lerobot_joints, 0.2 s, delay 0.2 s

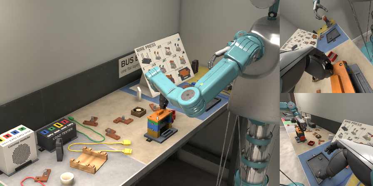R joints 1 32 2 126 72 -83 9, 333 -174 192, -29 50 -82, 87 50 0, 72, tips 15 3 124, 24 90 126, 7 90 125. L joints 22 57 -27 105 86 -68 -50, 395 275 129, 0 0 -100, -30 95 0, 21, tips 15 -28 125, 25 -63 126, 6 -64 125. Torso joints 431. Base. Camera -530 1637 1002, 55 -71 -44, -78 -62 1
{"right_j1.pos": 1.2, "right_j2.pos": 32.2, "right_j3.pos": 1.8, "right_j4.pos": 126.2, "right_j5.pos": 72.0, "right_j6.pos": -82.8, "right_j7.pos": 9.0, "right_grip.pos": 75, "right_thumb_x.pos": 14.6, "right_thumb_y.pos": 2.8, "right_thumb_z.pos": 124.3, "right_index_x.pos": 24.0, "right_index_y.pos": 90.4, "right_index_z.pos": 125.7, "right_middle_x.pos": 6.7, "right_middle_y.pos": 90.0, "right_middle_z.pos": 125.3, "left_j1.pos": 21.6, "left_j2.pos": 56.8, "left_j3.pos": -27.2, "left_j4.pos": 105.1, "left_j5.pos": 85.6, "left_j6.pos": -67.7, "left_j7.pos": -49.6, "left_grip.pos": 22, "left_thumb_x.pos": 15.3, "left_thumb_y.pos": -27.7, "left_thumb_z.pos": 124.6, "left_index_x.pos": 24.9, "left_index_y.pos": -63.3, "left_index_z.pos": 126.0, "left_middle_x.pos": 6.0, "left_middle_y.pos": -64.1, "left_middle_z.pos": 124.9, "t1.pos": 431.0, "forward.pos": 0.0, "left.pos": 0.0, "turn_left.pos": 0.0}

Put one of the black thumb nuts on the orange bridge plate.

{"right_j1.pos": 1.2, "right_j2.pos": 32.2, "right_j3.pos": 1.8, "right_j4.pos": 126.3, "right_j5.pos": 72.0, "right_j6.pos": -82.8, "right_j7.pos": 9.0, "right_grip.pos": 76, "right_thumb_x.pos": 14.7, "right_thumb_y.pos": 2.9, "right_thumb_z.pos": 124.4, "right_index_x.pos": 24.0, "right_index_y.pos": 91.1, "right_index_z.pos": 125.7, "right_middle_x.pos": 6.7, "right_middle_y.pos": 89.9, "right_middle_z.pos": 125.3, "left_j1.pos": 41.4, "left_j2.pos": 45.2, "left_j3.pos": -39.7, "left_j4.pos": 84.9, "left_j5.pos": 92.5, "left_j6.pos": -98.9, "left_j7.pos": -94.6, "left_grip.pos": 6, "left_thumb_x.pos": 18.2, "left_thumb_y.pos": -48.5, "left_thumb_z.pos": 118.5, "left_index_x.pos": 22.1, "left_index_y.pos": -50.9, "left_index_z.pos": 122.2, "left_middle_x.pos": 5.6, "left_middle_y.pos": -56.5, "left_middle_z.pos": 122.1, "t1.pos": 430.9, "forward.pos": 0.0, "left.pos": 0.1, "turn_left.pos": 0.0}
